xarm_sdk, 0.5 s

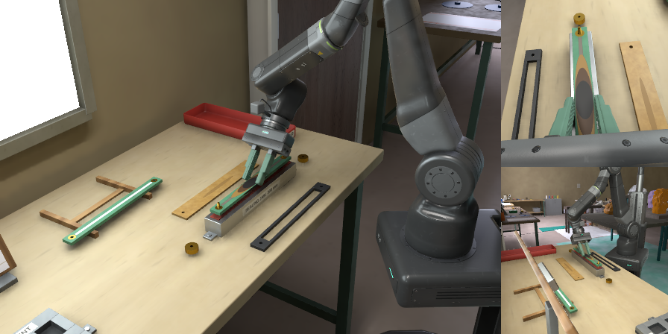R 472 -113 66, 38 55 -74, 82 -57 0, 27. Base. Camera 458 975 705, 2 -87 -49, -100 0 -3
arm.set_servo_cartesian([471.8, -113.0, 66.0, 180.0, -42.1, 55.6])
arm.set_gripper_position(209)
base.move(0.0, 0.0, 0.0)

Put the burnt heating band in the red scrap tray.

arm.set_servo_cartesian([475.0, -136.7, 119.3, 180.0, -42.1, 50.3])
arm.set_gripper_position(0)
